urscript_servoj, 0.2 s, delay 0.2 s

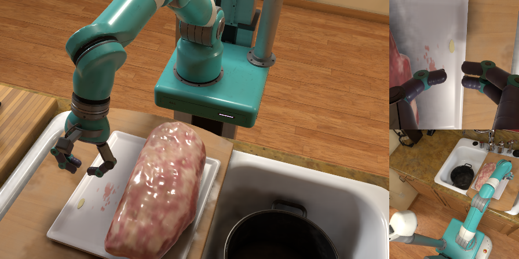R joints 6 38 58 -25 76 61, 602 -72 1020, 32 -9 -94, 3 -99 11, 15, tips 0 -15 108, 10 14 109, -10 14 109. Torso joints 504. Camera 975 208 1609, -67 -15 -73, -27 96 5
servoj([0.1086, 0.6632, 1.0152, -0.4396, 1.3331, 1.0615])
rq_move(219)
set_thumb([0.000, -0.015, 0.108])
set_index([0.010, 0.014, 0.109])
set_middle([-0.010, 0.014, 0.109])
set_torso([0.504])

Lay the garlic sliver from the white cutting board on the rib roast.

servoj([0.0978, 0.7688, 0.9920, -0.4456, 1.2621, 1.0837])
rq_move(218)
set_index([0.010, 0.014, 0.108])
set_middle([-0.010, 0.014, 0.108])
